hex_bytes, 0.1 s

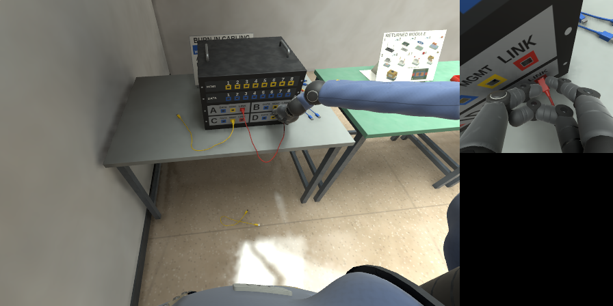R 273 697 843, -3 76 65, 87 33 -35, 0, tips 0 -1 169, 15 25 177, -15 -24 120. Base. Head -7 49. Camera 1563, 0 76 65, 100 0 0

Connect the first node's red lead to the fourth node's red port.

8008017F9800800800FFF8008357D7800800800800800800800800800800800
